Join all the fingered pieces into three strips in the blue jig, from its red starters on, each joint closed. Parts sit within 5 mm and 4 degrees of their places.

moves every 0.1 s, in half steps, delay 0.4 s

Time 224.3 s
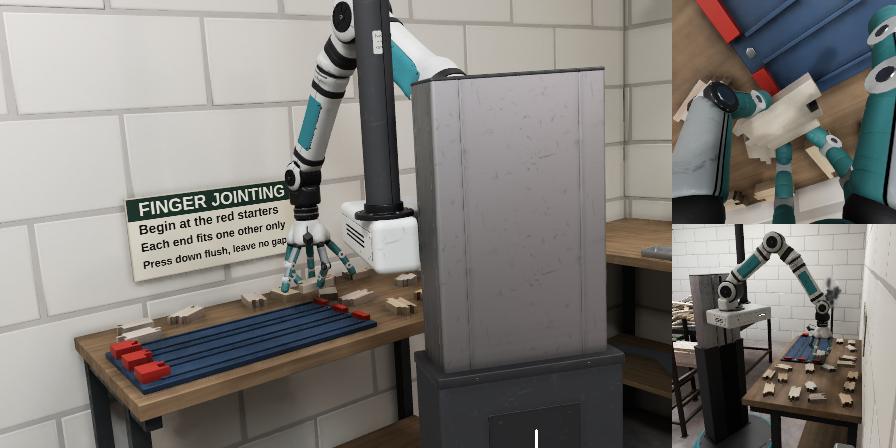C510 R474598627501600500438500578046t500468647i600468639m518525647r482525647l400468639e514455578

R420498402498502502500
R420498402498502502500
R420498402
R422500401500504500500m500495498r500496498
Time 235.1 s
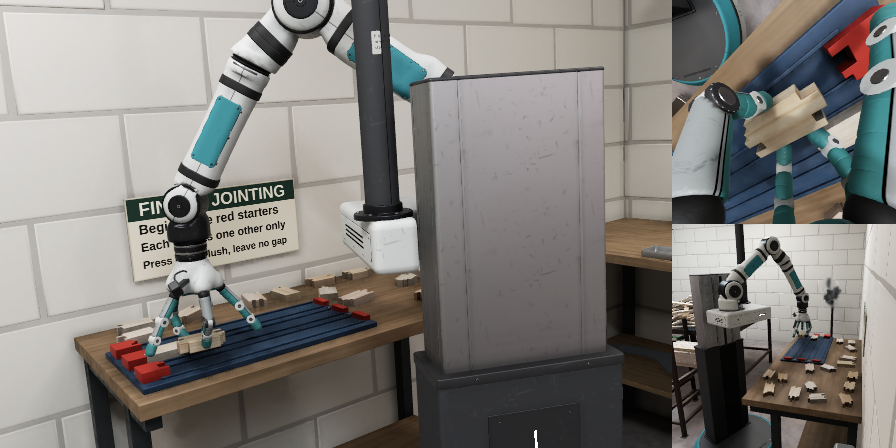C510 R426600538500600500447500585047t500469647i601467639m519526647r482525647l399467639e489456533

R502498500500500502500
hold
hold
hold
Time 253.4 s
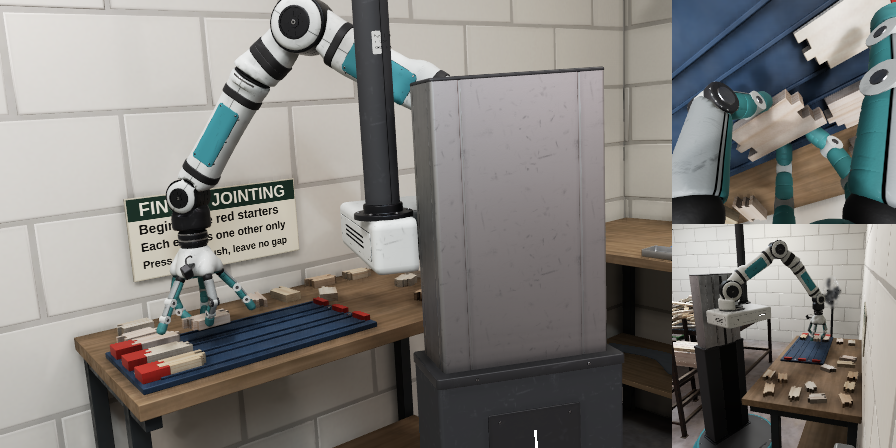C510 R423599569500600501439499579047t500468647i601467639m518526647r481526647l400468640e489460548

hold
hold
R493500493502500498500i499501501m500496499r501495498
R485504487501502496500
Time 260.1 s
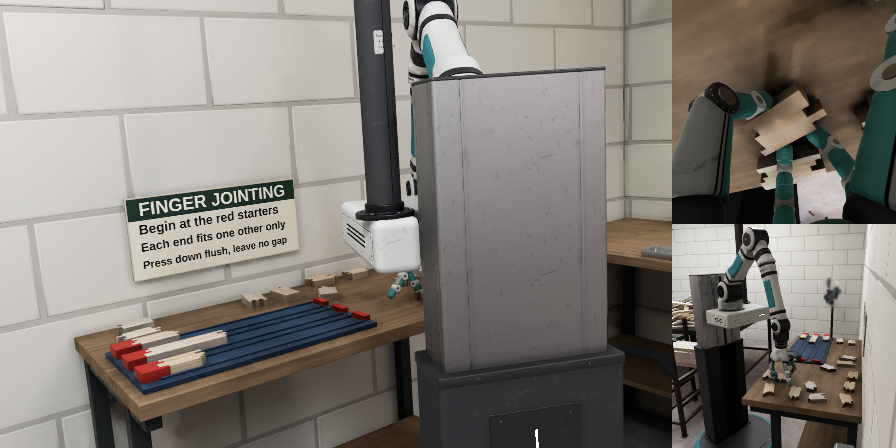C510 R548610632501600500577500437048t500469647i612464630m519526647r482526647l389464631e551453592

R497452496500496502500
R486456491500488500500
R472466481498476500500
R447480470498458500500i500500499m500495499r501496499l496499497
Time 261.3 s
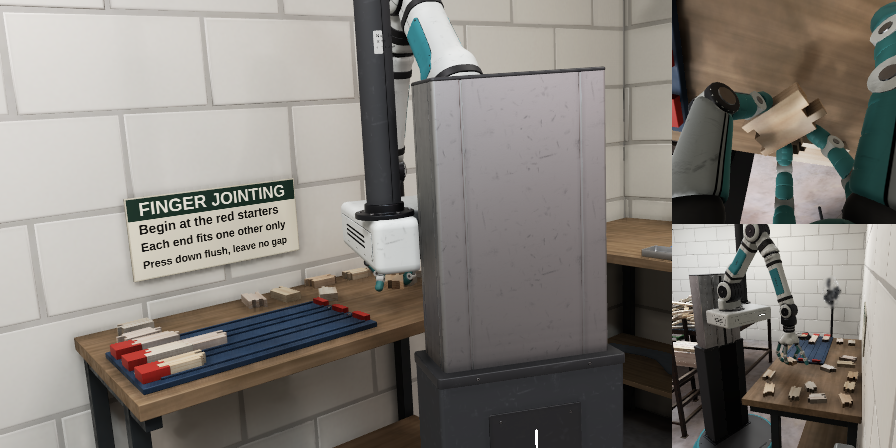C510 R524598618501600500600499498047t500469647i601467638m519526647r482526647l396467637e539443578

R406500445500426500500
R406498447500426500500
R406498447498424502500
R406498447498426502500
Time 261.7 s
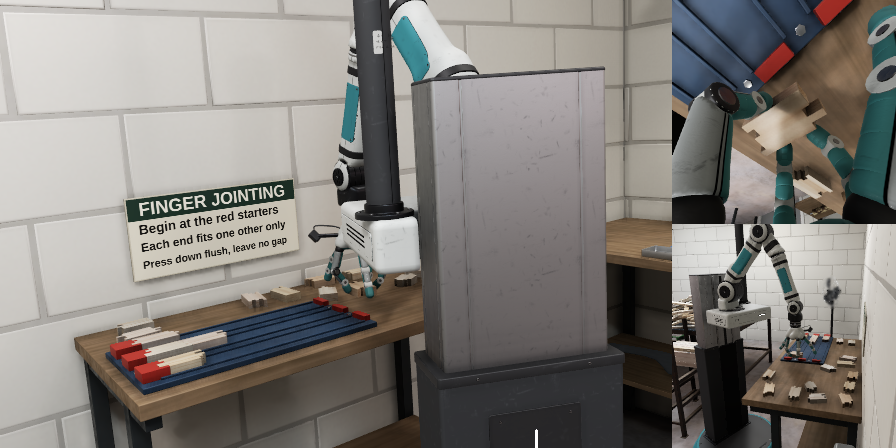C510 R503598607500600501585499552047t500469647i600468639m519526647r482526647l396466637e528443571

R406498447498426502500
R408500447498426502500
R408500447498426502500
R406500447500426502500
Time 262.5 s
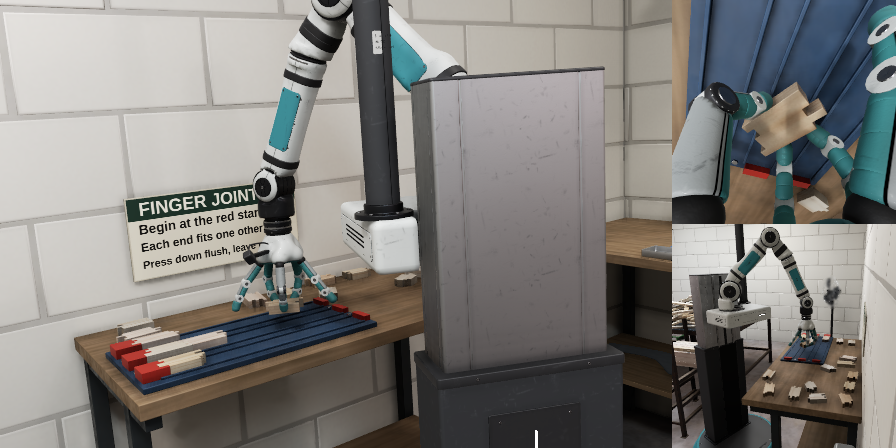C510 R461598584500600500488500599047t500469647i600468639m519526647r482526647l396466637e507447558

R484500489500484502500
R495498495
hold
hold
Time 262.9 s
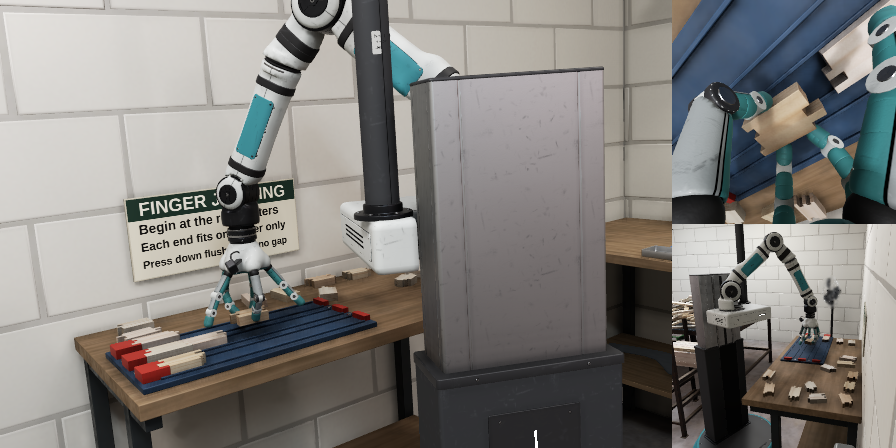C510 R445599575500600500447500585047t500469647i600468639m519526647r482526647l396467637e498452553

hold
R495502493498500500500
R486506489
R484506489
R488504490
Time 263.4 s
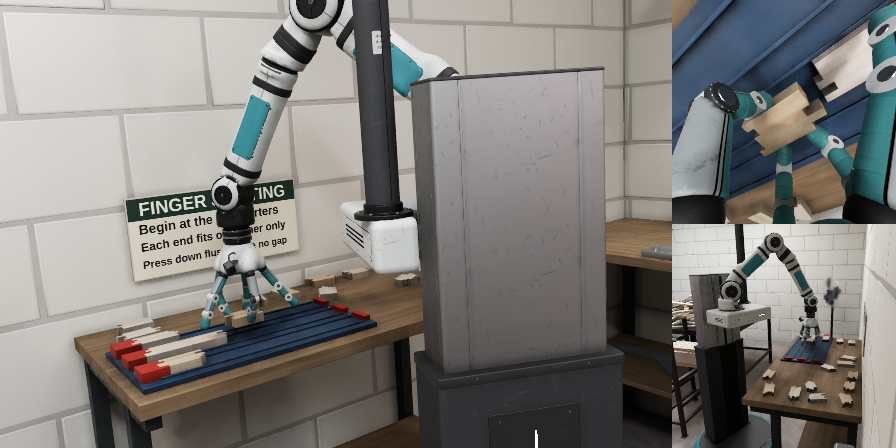C510 R443599574499600500444499583047t500469647i600468639m519526647r482526647l396466637e497452552

R495506493
R500512498
R502516500
R502518500
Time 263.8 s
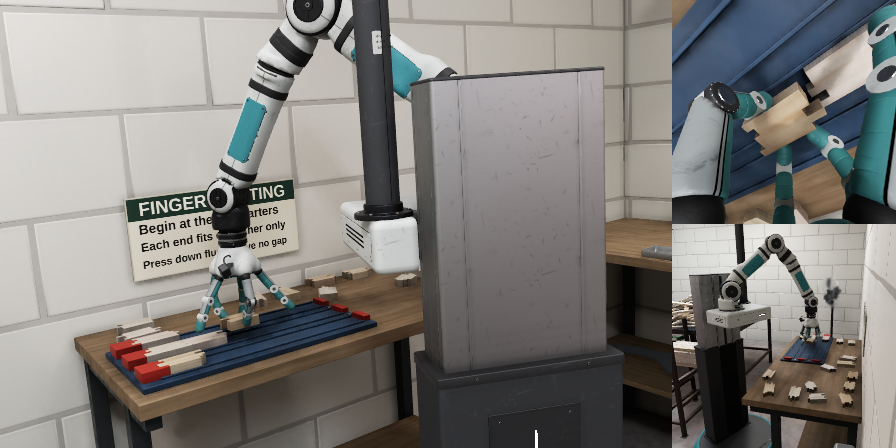C510 R441601573499600499444500583047t500469647i600468639m519526647r482526647l396466637e495454552

R502518498
R502516498
R500510498
R497504496
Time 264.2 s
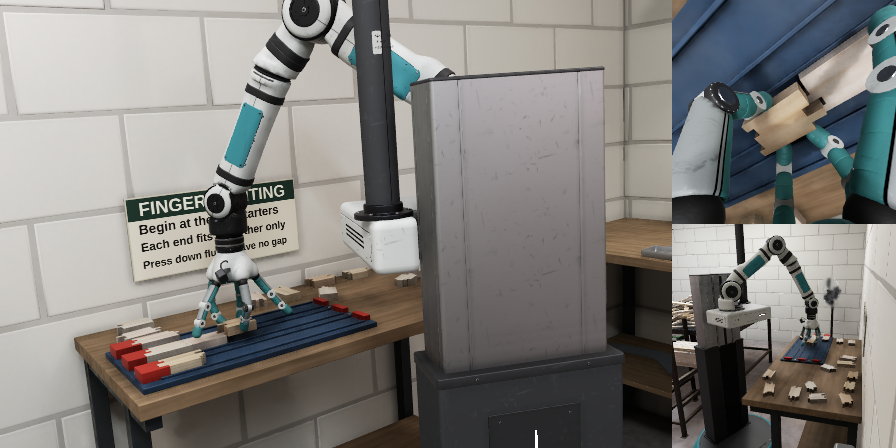C510 R440604572499600499444500583047t500469647i600468639m519526647r482526647l396466637e494456552

hold
hold
hold
Rt500503499m500498499r500498499l499500499
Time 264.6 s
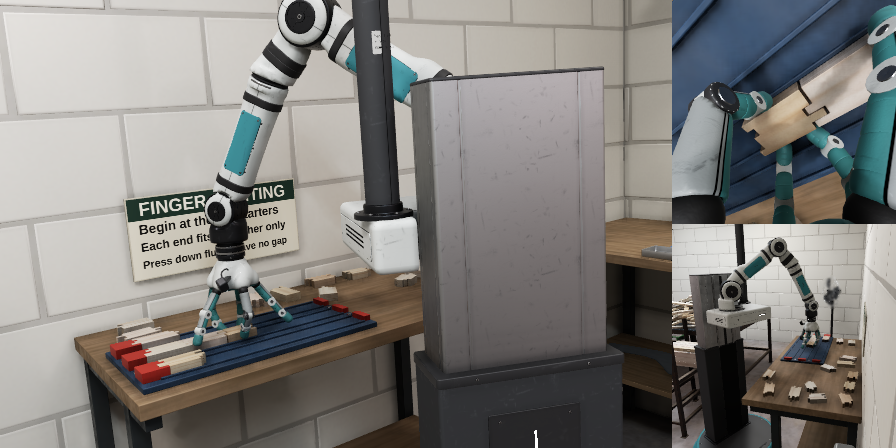C510 R439607572499600499444500583047t500469647i600468639m519526647r482526647l396466637e492458553

R504498497t500501500m500500501r500500501l499500500
R504496497t500499500m500501500r500501500
R502496500m501501500r499501500
R502490500t500499499
R502482500t500499500m502501500r499501500l501500501
R504472499t500495500i501500499m503504500r497504500
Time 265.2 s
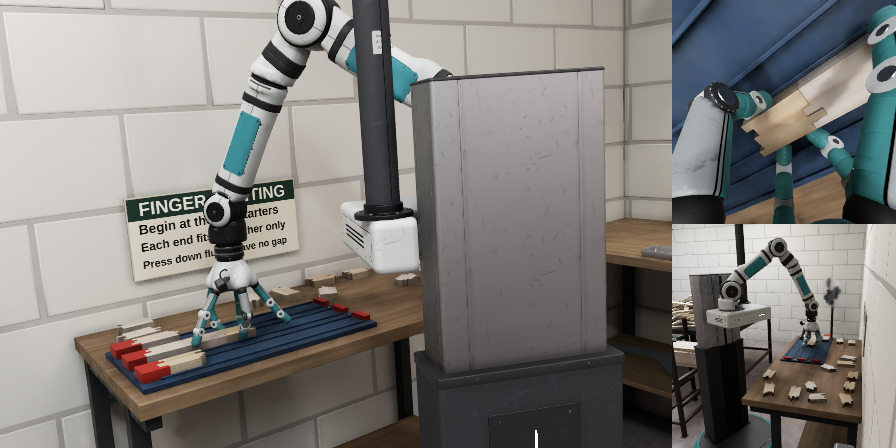C510 R439607571499600499444500583048t500468647i600468639m519526647r481526647l397467638e491459552

R505466503500498500500i507498495l496498497
R515468515500492500500i508497494l493498494
R532476530500484500500i507497495l492497493
R556486556500474500500i506498496
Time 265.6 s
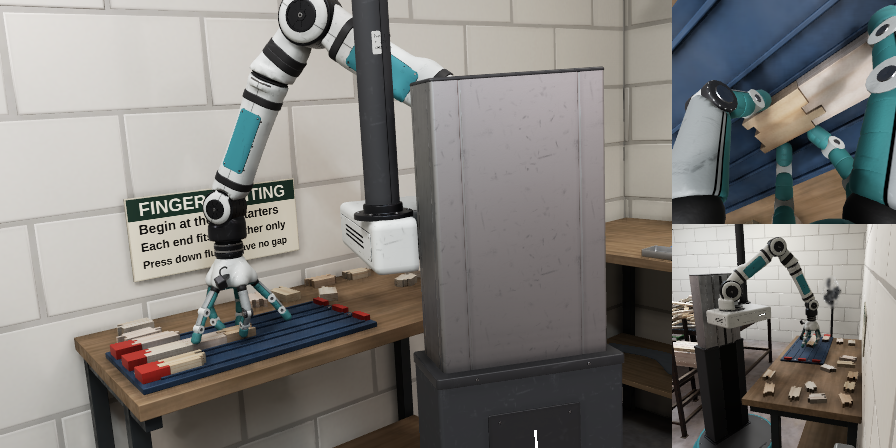C510 R439605571499600499444500583051t500467647i600468639m520527647r481527647l396467637e492457552

R572494578500464500500i505498497
R585498591500458500500i504499497l497499497
R590498597502456500500
R592498598502456500500i502500498
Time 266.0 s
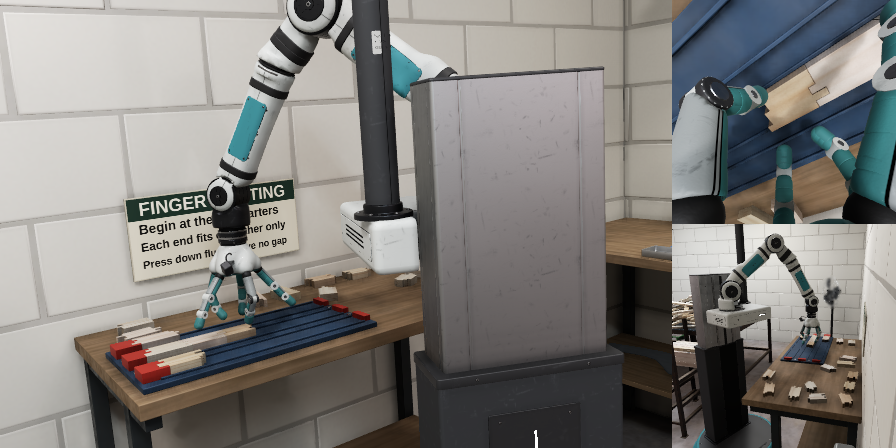C510 R442599575499600499439500579060t500462647i606465634m522531647r478531647l392465634e497453553

R594500598502454500500
R592500598502454500500
R592498598502454498500i502499498
R592498598502454498500
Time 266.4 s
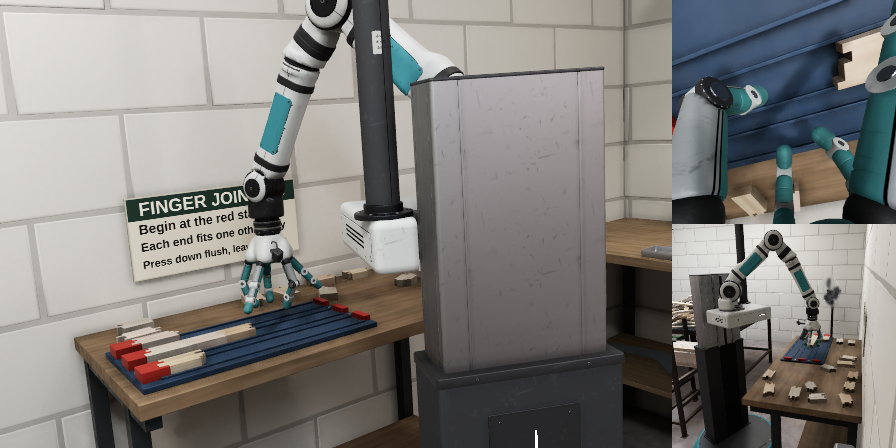C510 R459599594499600499418500557060t500462647i612464630m522531647r478531647l388464630e506450563

R592498598502454500500
R592498598502454500500
R592498598502454500500
R592498598502456500500
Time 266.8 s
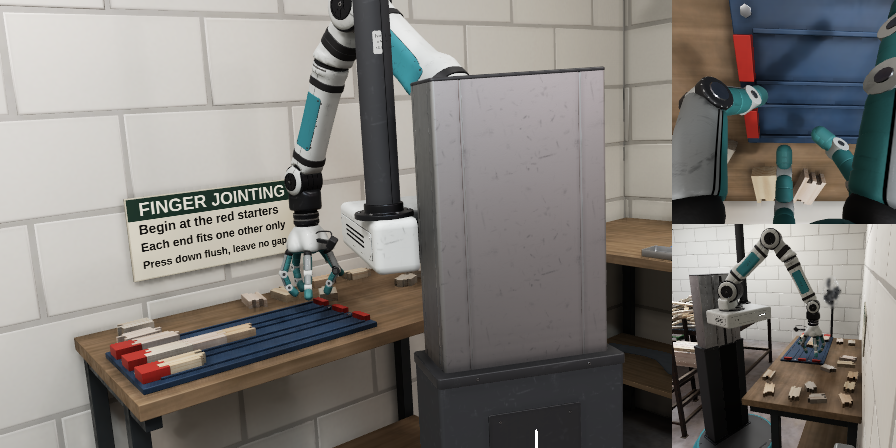C510 R479599615499600499404500526060t500462647i611464631m522531647r478531647l389464631e516450574

R592498598502456498500
R592498598502454498500
R592500598502454500500
R592500598502454500500
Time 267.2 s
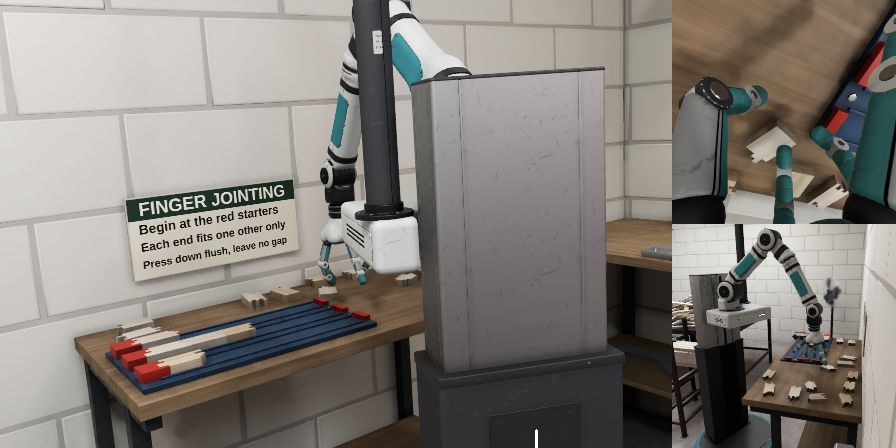C510 R499599637499600499400499492060t500462647i613463629m522531647r478531647l389464631e527453585

R592500598502454500500
R592504596502454500500
R589508593502456500500
R577510581502462500500
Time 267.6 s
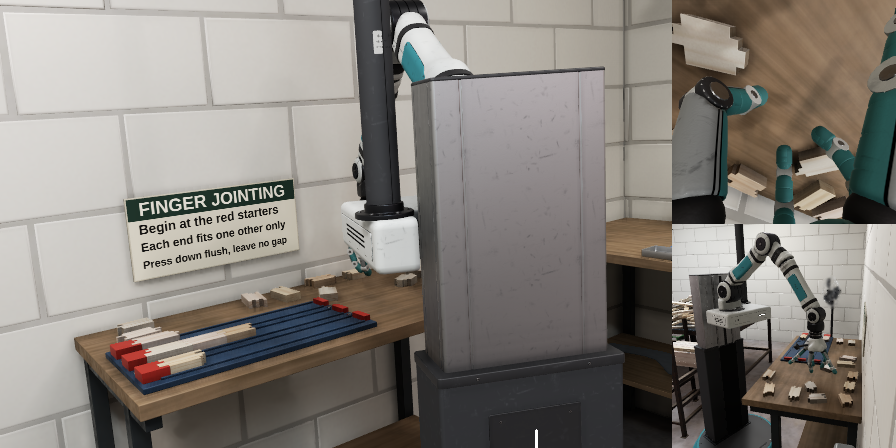C510 R519599659500600499409499459060t500462647i613463629m522531647r478531647l389464631e537459595

R562508565502470500500
R540506539502480500500
R520502519502490500500
hold
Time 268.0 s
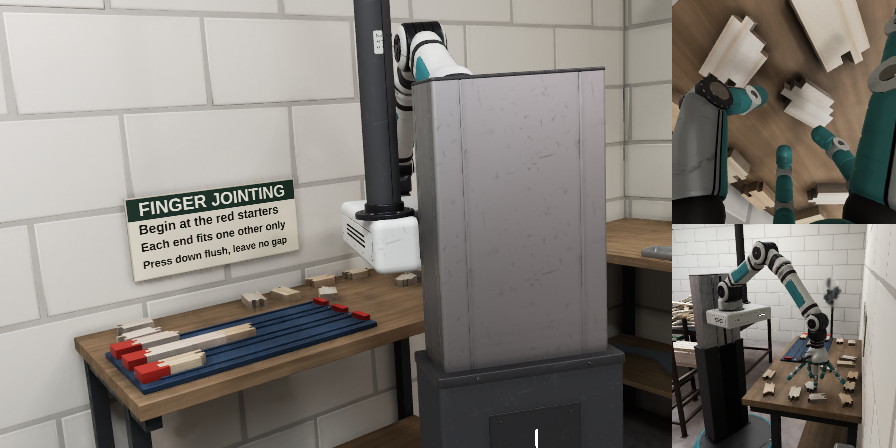C510 R539600680500600499428499431060t500462647i613463629m522531647r478531647l389464631e548470604

R502498500
hold
hold
R500510498
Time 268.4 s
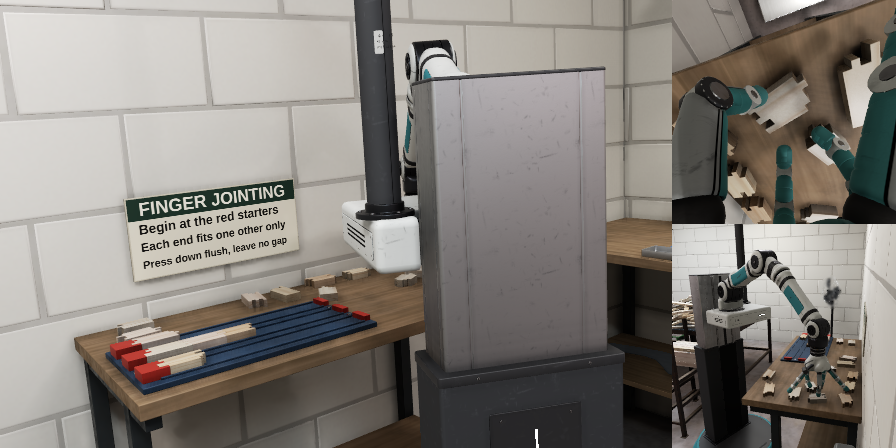C510 R549602690500600500440499420060t500462647i613463629m522531647r478531647l389464631e552478608

R500522498
R500530498
R500530498t500503500m499498500r502498500
R500524498t500506500m497495500r504495500
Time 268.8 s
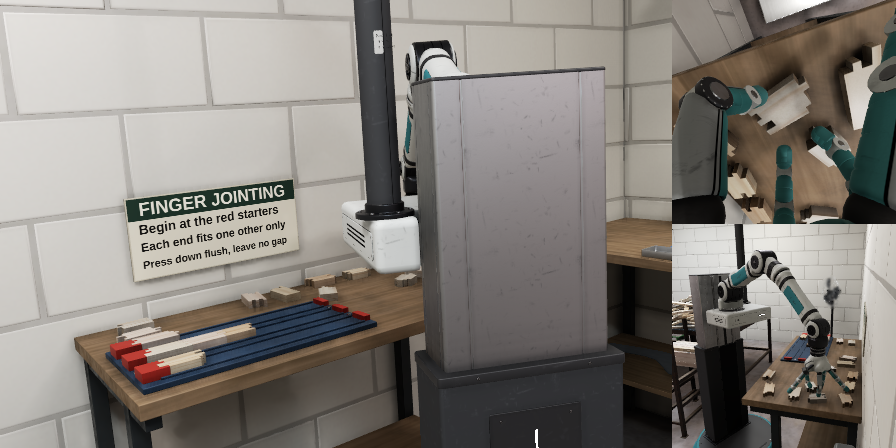C510 R549602690500600500440500420060t500462647i613463629m522531647r478531647l389464631e552478609

R500514498500498500500t500509500m495492500r505492500
R502506498t500506500m494491500r503495500
Rm496495500r504495500
Rt500504498i499500500m499498498r502497498l499500499
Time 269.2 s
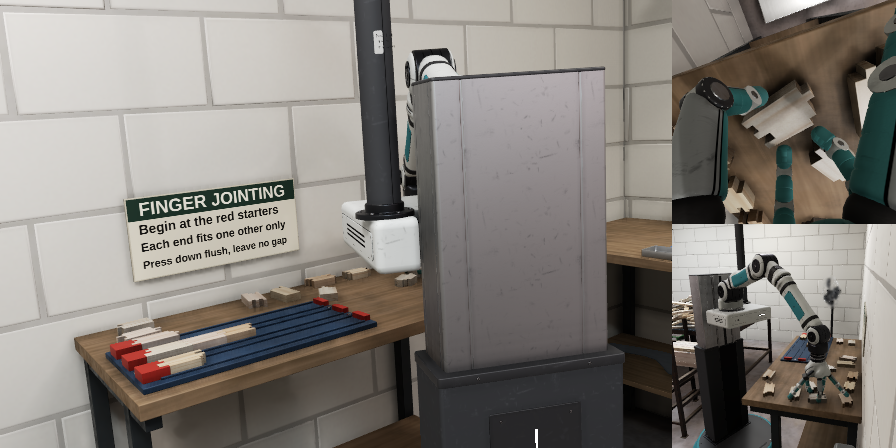C510 R548609690500600500440500420058t500463647i613463629m522530647r479530647l389464631e552482610

Rt500506497i497501503m499497497r502496497l501501501
R502496498i496501504r501497498l503501503
R500484498i497501503l503501503
R500470498i497501502l503501502
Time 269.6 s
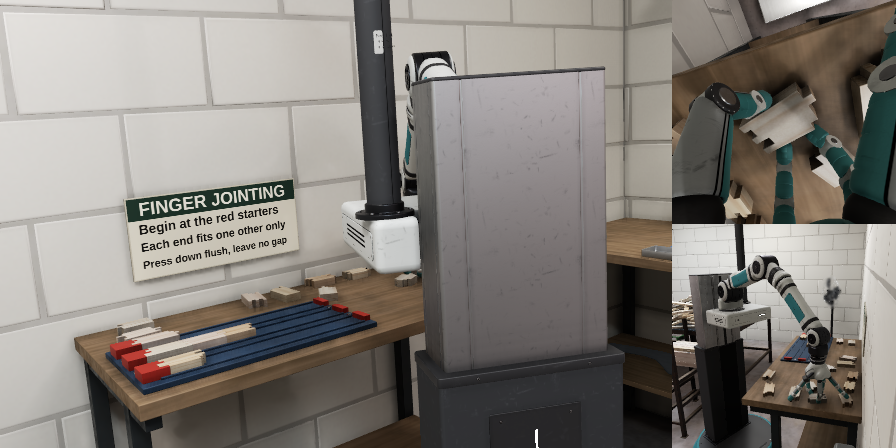C510 R548610690500600500441500419047t500468648i613463629m518525648r482526648l389464631e552483611

R500458498
R499454494500502500500
R488456482500508500500i501500499r500496499
R473464467500518500500
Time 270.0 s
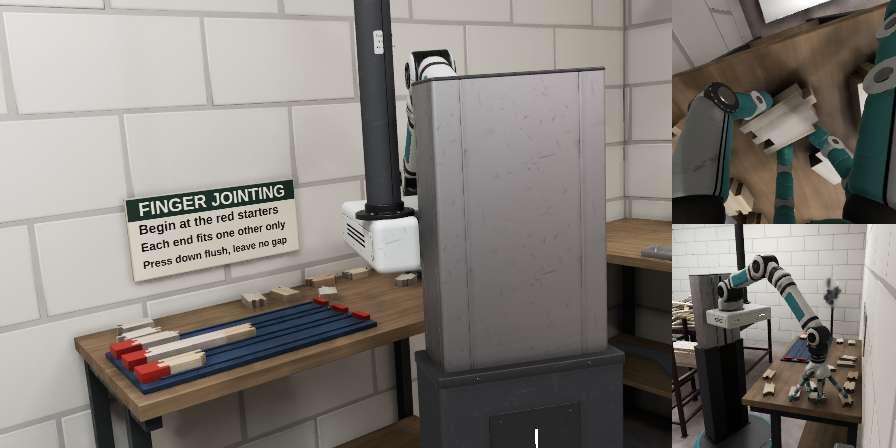C510 R548608690500600500441500419047t500468647i608465633m518526646r482526647l392465634e552482610

R452480442500530500500
R436492421500538500500m500496499l496499497
R423498409498544500500
R420498404498548500500
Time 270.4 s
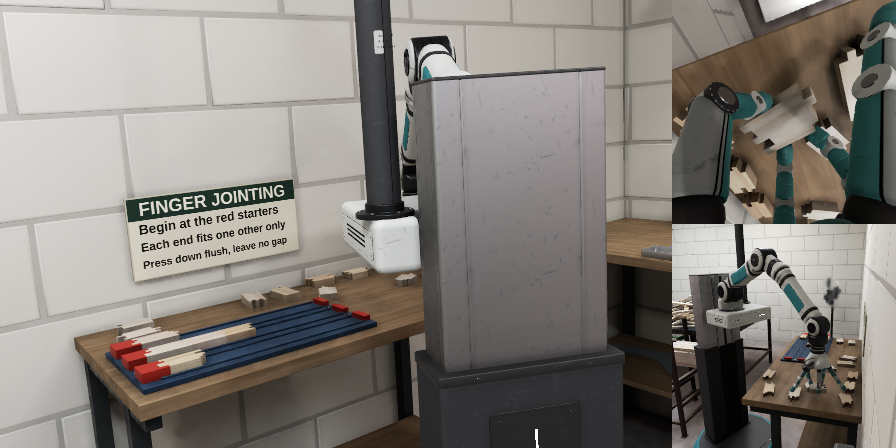C510 R546599688500600500437500422047t500469647i602467638m518526646r482526647l398467639e551476607

R419498400500550500500
R417498400500552500500
R417498400498552500500
R420498402498550502500
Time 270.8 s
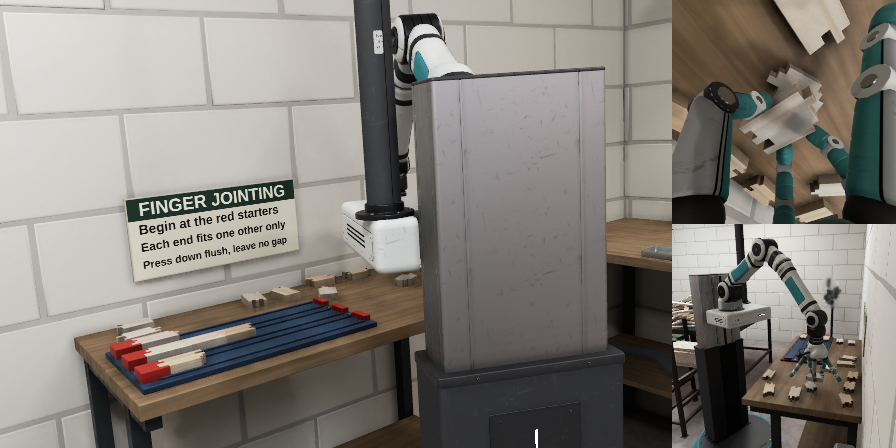C510 R531598671500600500417500444047t500468647i602467639m518526646r482526647l397467638e545465600

R420498402500550502500
R420498402500550500500
R420498402498550500500
R420498402498550502500
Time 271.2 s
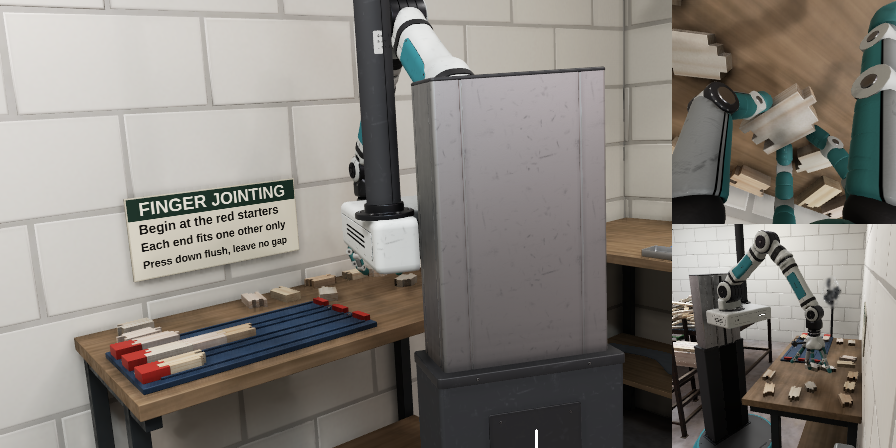C510 R513598649501600500402501480047t500468647i602467639m518526646r482526647l397467638e535456591

R420498402498550502500
R418498402498550500500m501496499r500496499
R418498402498550500500
R418500402500550502500
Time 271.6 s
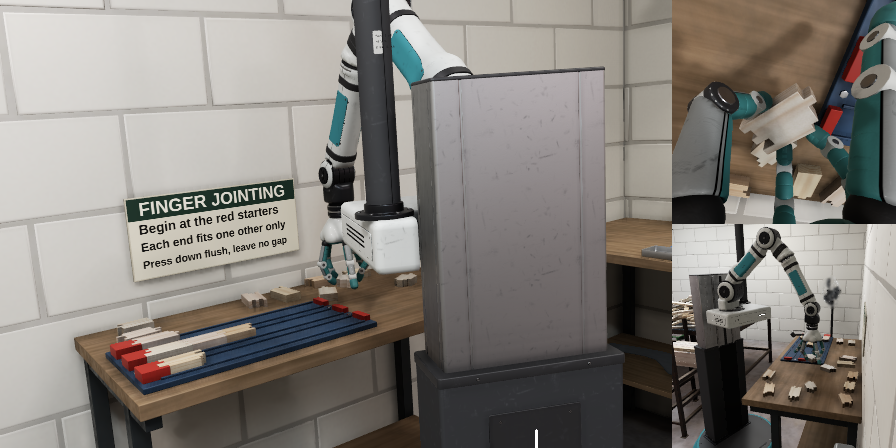C510 R495598628501600500401501517047t500468647i602467639m518526646r482526647l397467638e525451581

R420502402500552502500
R422504405498550502500
R431506418498542500500
R444506433498534500500
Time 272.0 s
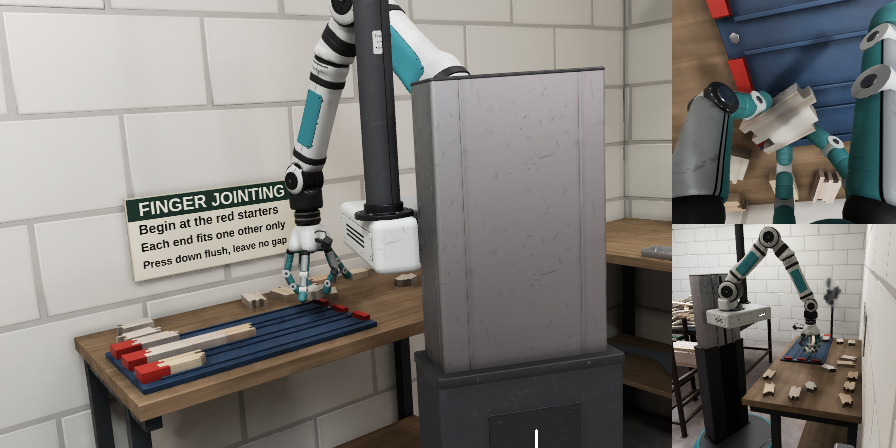C510 R476598607501600500415501552047t500468647i602467639m519526646r482526647l397467638e515448571

R465504458498522502500
R484500479498510502500
R497498493500504502500
hold
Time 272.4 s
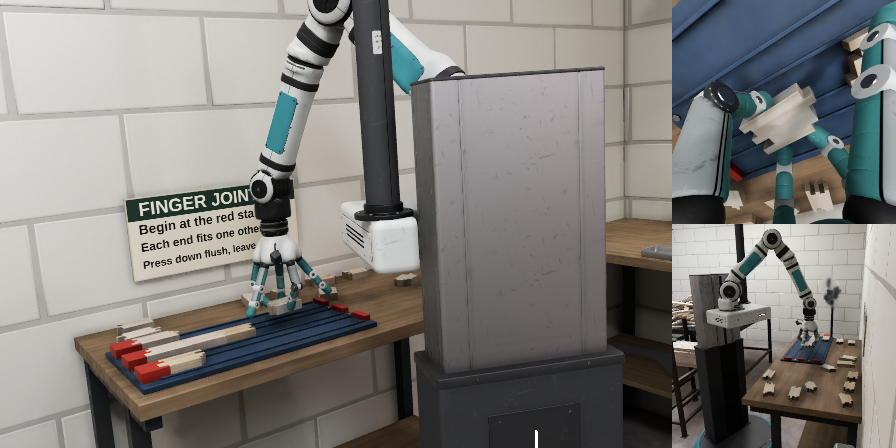C510 R460599588501600500437501578047t500468647i602467639m519526646r482525647l397467638e506449560

hold
hold
R493502493500500498500
R484504489499500496500
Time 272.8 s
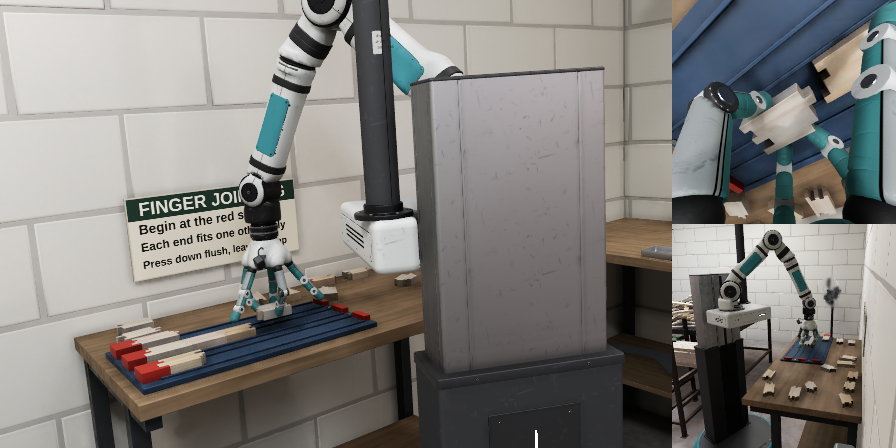C510 R457600583500600500443500582047t500468647i602467639m519526646r482525647l397467638e503450558

R483504487499500496500
R488504490
R495508493
R499512496
R502516500
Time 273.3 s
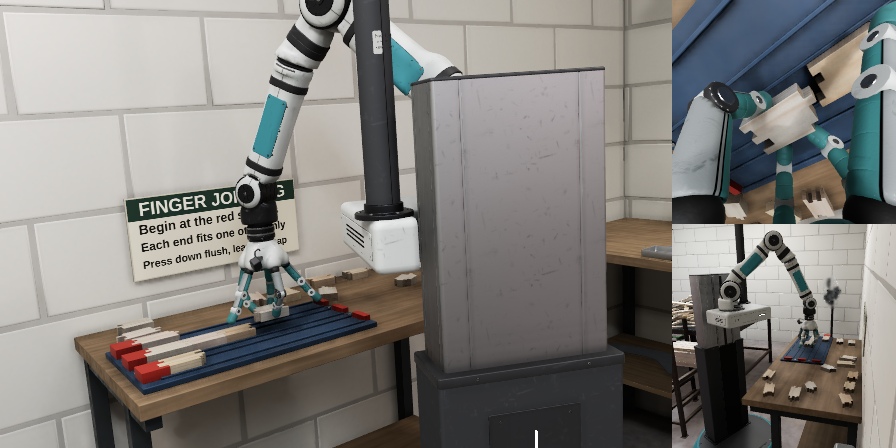C510 R455601582502600500443501582047t500468647i602467639m519526646r482525647l397467638e501451557

R502518500
R502518500
R502516498
R499510496
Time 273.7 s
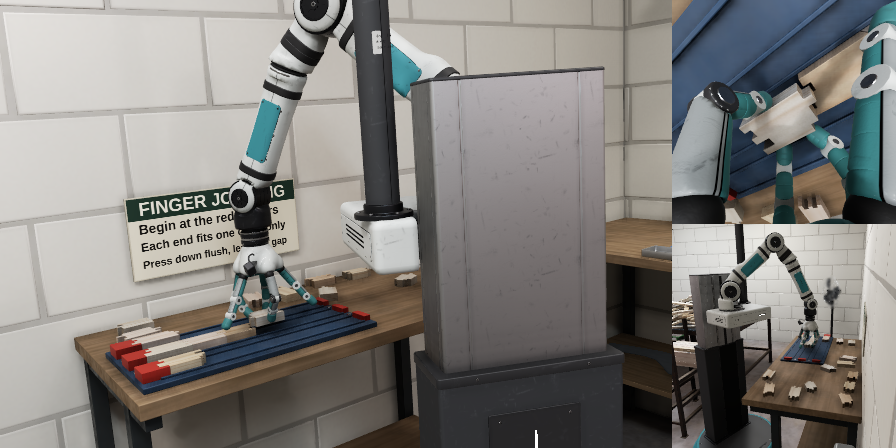C510 R453603581503600500443502582047t500468647i602467639m519526646r482525647l397467638e499453557

R499504496
R499502496
hold
hold
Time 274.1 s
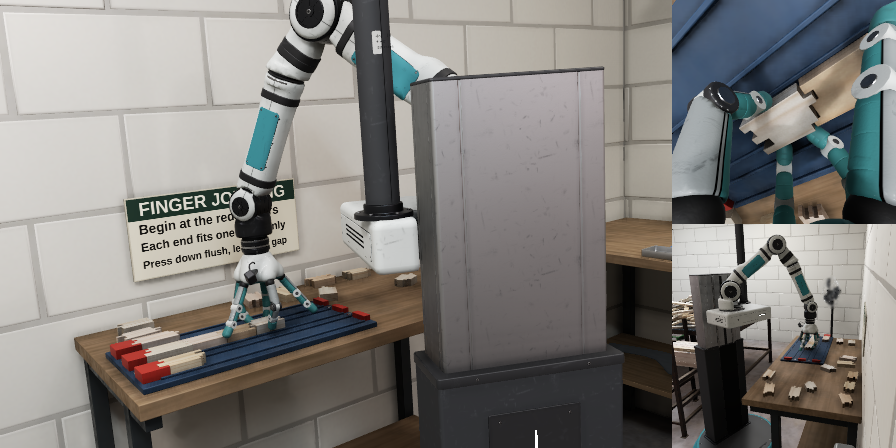C510 R453607581503600500443502582047t500468647i602467639m519526646r482525647l397467638e497456558

R504500497t500504498i502499499m501498500l499499499
R504498497t500502500i501500499m500499500r500499500l499500500
Rt500499500i501500500m500501500r500501500
R502496498r499501500
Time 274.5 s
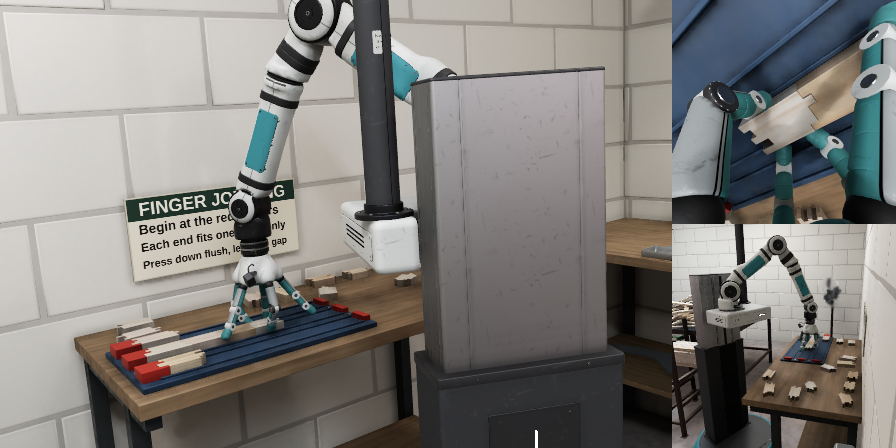C510 R452607581502600500443501582047t500468647i602467639m518525646r482525646l397467638e496456558

R502490500i498501502m501501500r499501500l499500500
R502482500t500499500i499500501r499501500
R504472499t500497500m503502500r498502500l501500501
R506464501500502500500t500495500i504498497m504504500r497504500l498499498
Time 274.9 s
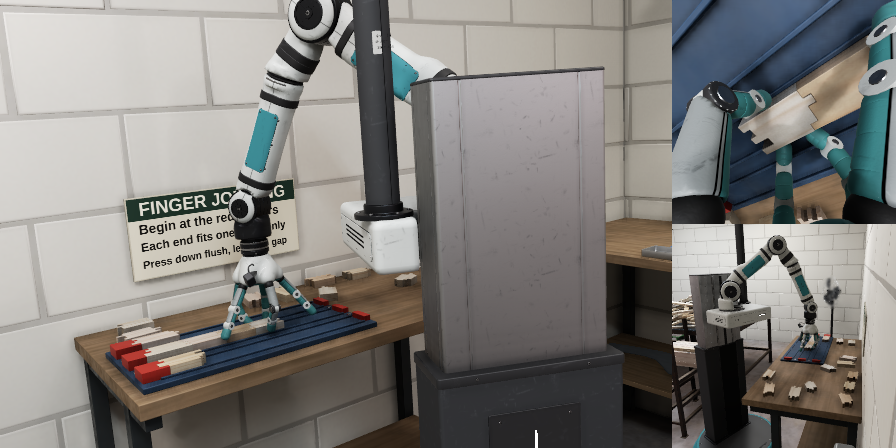C510 R452607581502600500443501582048t500467647i603467638m518526646r482526647l397467638e496456558

R516468511500512500500t500496500i506498495l495498495
R531474524500524500500i505498496l496498496
R553486543500542500500i504499496l496498496
R572494557500558500500i504499497
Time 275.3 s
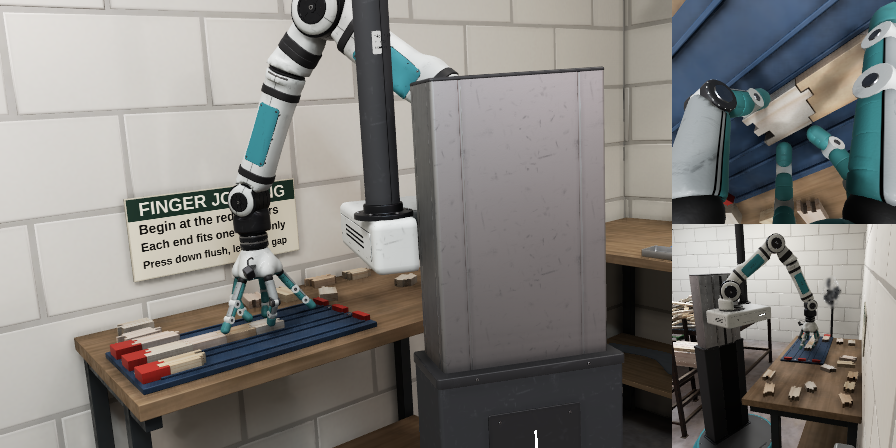C510 R452603581502600500444502582053t500465647i601467639m520527646r480527647l397467638e498454557

R584498567500568500500i504499497l490497491
R589498570500572500500i505499496
R593498569502572500500i504499496
R591498572502572500500i504498496l493498494
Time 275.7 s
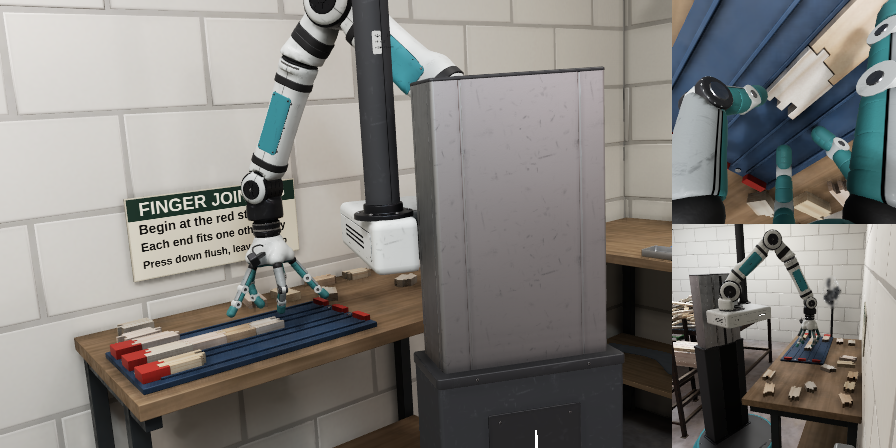C510 R461599588502600499465502594060t500461647i605466636m522531646r478530647l397466637e504450559

R591498572502572500500i504499496l496499496
R591498572502572500500i503499498l496499496
R591498572502572498500i504499496l497499497
R591498572502574498500l498499498
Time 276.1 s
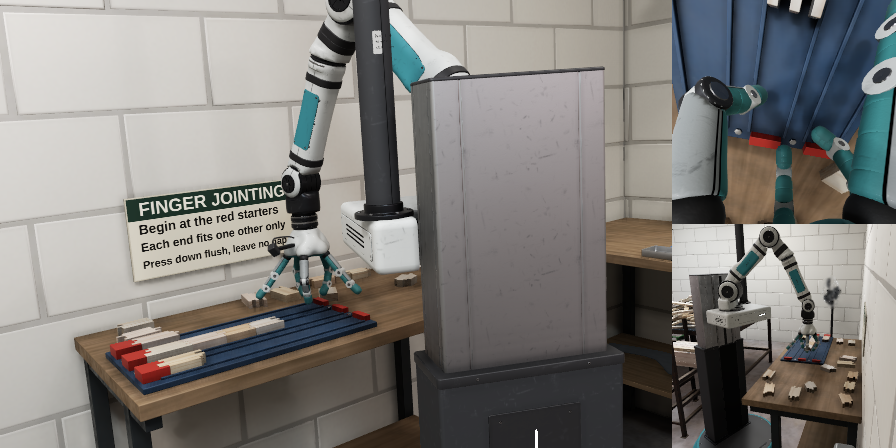C510 R480599603501600498518502598060t500461647i609465633m522531646r478530647l391465632e514447568

R591498570502574500500
R591498570502572500500l497499497
R591500572502572498500
R591500572502572498500
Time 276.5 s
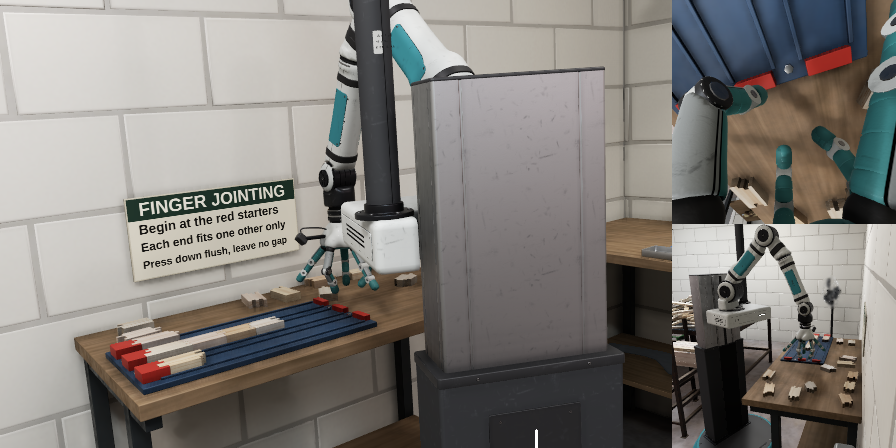C510 R500599619500600498567501574060t500461647i611464631m522531646r478530647l389464631e524447576

R591498572502572500500t500501500l498499498
R591498572502572500500
R591500570502572498500
R591500570502572498500
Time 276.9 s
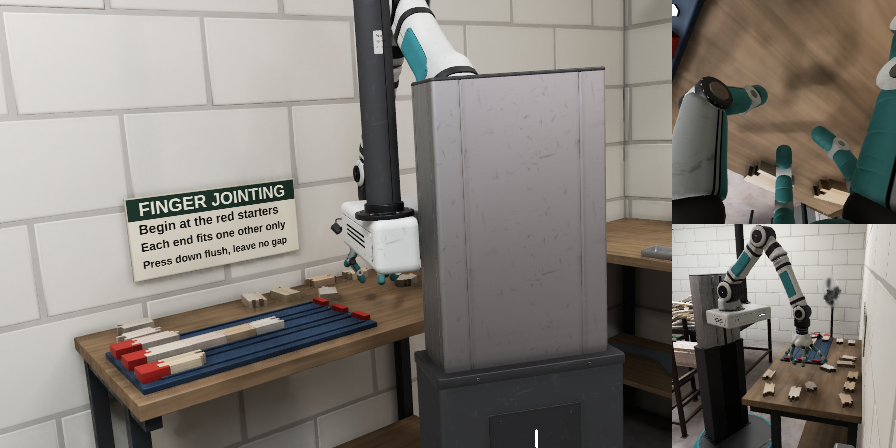C510 R519599635500600498596501527060t500461647i613464629m522531646r478530647l388464630e535449584

R591504570502572498500
R589508568502570498500
R577510560502562498500
R560508547502550500500
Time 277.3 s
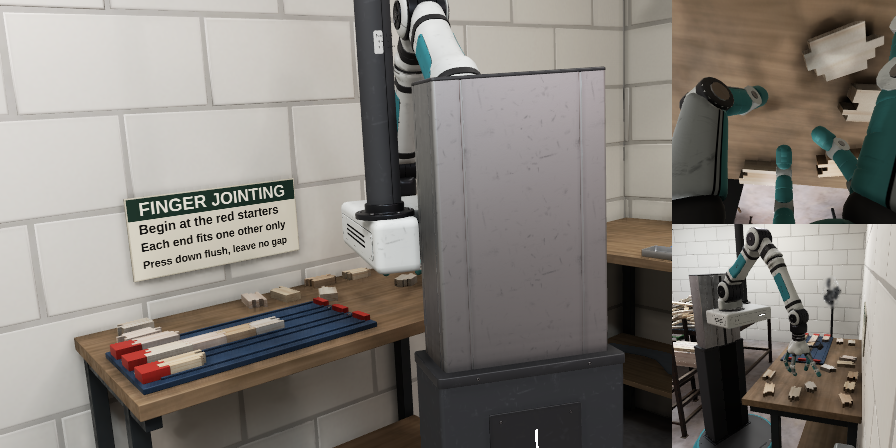C510 R539599651499600499596500472059t500462647i613464629m522531646r478530647l387463629e546453591

R538506529502530500500
R519502513500514500500
R507500505
hold
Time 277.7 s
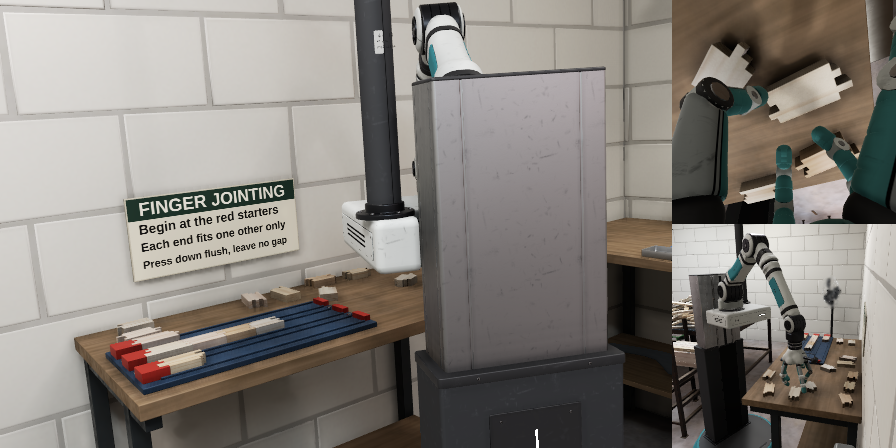C510 R557601665500600500571500430059t500462647i613464629m522531646r478530647l387463629e555460598

R500498498502500498500
hold
R500498498500500500500
hold
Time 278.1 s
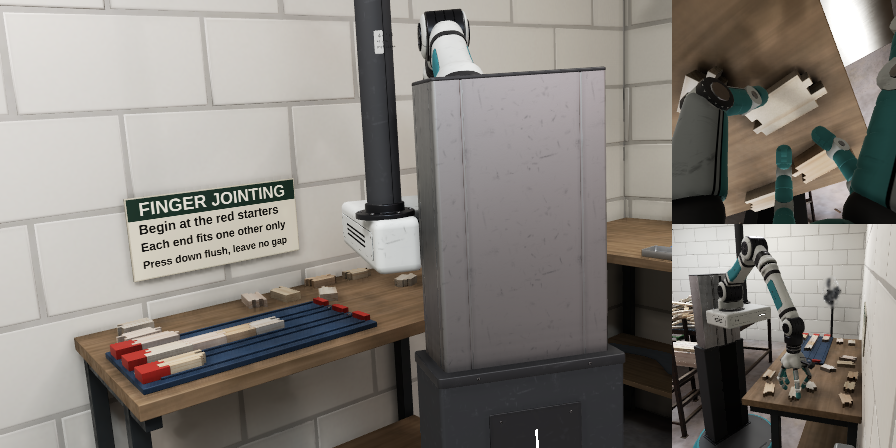C510 R561602668500600499563500423059t500462647i613464629m522531646r478530647l387463629e558464600

hold
R500510498
R500522498
R500530500
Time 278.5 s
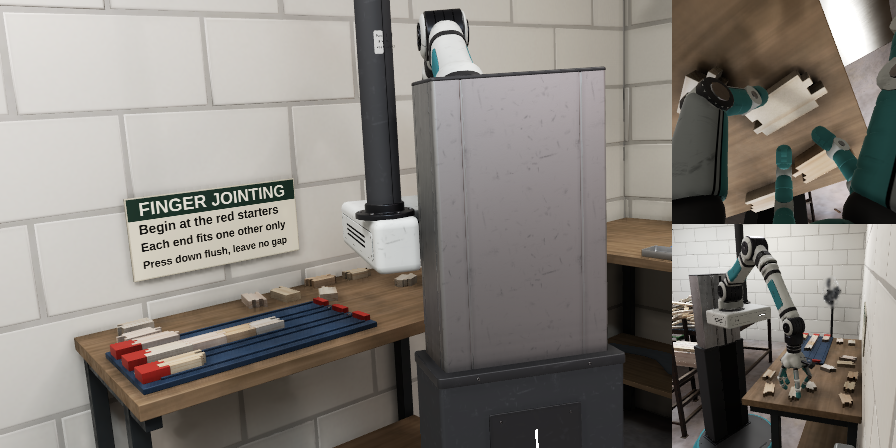C510 R560602668500600500563499422059t500462647i613464629m522531646r478530647l387463629e558463600

R500530500t500503500r501498500
R502524498t500506500m497497501r503495500
R501514496t500509500m495494501r505493500
R502504498t500506500m494491501r506492500
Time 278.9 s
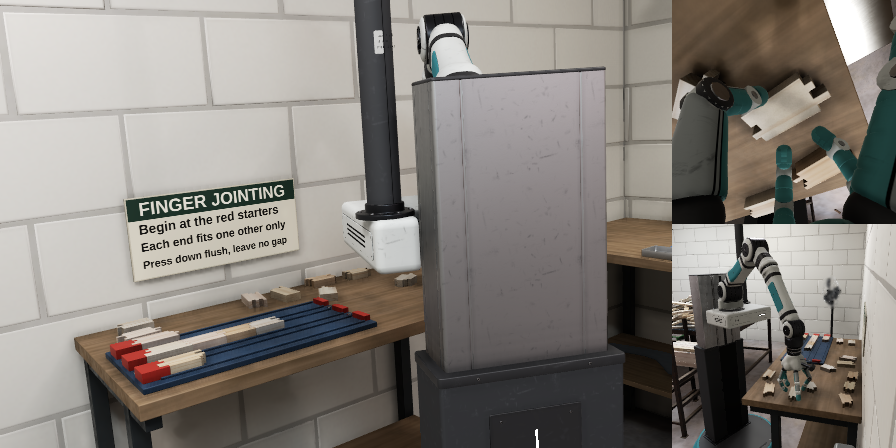C510 R560605668500600500563500423059t500462647i613464629m522531646r478530647l387463629e558465601

R500500498t500501500m497495500r501500500
Rt500504499m499498499r501498499l501500500
Rt500508497i497501503m499498498r502496498l503501503
Ri495501504l505502504
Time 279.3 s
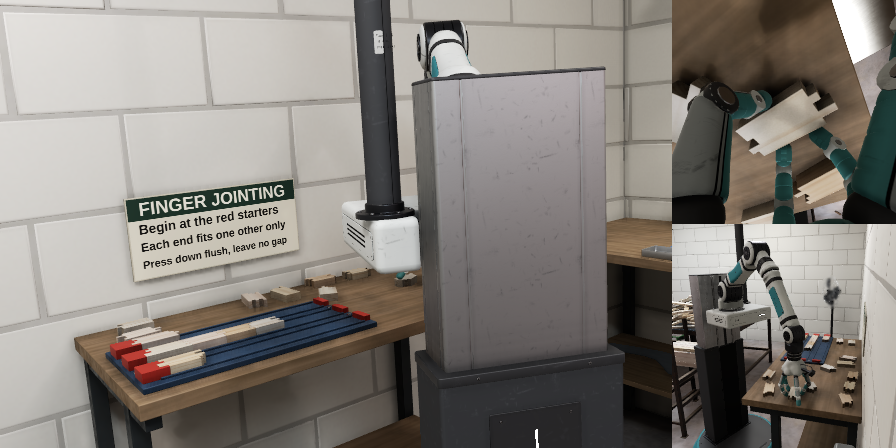C510 R560610668500600500563499423049t500468647i613464629m520528647r481526647l387463629e558469604

Rt500506497i494502505m499497498r501495498l504501503
R502490498t500505498i494502505m499496498l503501503
R502478498i495502504l506502504
R502464498i495502504l506502505
